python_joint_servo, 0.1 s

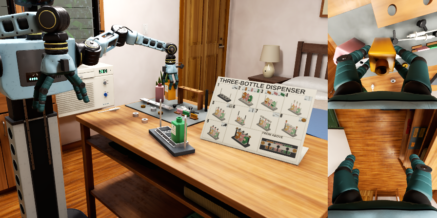R joints 115 21 -101 63 -68 99 132, 555 -126 308, 0 0 -100, 0 100 0, 112, tips 19 -66 131, 19 66 131, -19 66 131, -19 -66 131. L joints 62 125 -91 70 -66 72 -74, 87 746 129, 0 1 -100, 96 -27 0, 44, tips 19 30 130, 19 -30 131, -19 -30 131, -19 30 131. Torso joints 716. Base. Camera 1345 -464 548, -70 65 -31, 68 74 1
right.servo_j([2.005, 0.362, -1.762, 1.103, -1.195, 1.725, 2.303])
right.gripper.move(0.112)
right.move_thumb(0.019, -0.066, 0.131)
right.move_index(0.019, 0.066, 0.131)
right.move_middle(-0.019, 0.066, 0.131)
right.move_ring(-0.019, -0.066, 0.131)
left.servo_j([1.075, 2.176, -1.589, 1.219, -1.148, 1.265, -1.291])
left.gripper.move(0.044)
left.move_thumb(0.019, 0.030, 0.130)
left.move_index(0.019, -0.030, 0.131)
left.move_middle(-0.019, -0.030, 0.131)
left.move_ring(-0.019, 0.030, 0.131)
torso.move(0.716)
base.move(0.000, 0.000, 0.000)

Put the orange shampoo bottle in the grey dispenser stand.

right.servo_j([2.005, 0.362, -1.762, 1.101, -1.195, 1.725, 2.302])
left.servo_j([0.975, 2.164, -1.371, 1.301, -1.176, 1.361, -1.145])
left.gripper.move(0.029)
left.move_thumb(0.019, 0.013, 0.126)
left.move_index(0.019, -0.003, 0.122)
left.move_middle(-0.019, -0.002, 0.122)
left.move_ring(-0.019, 0.003, 0.122)
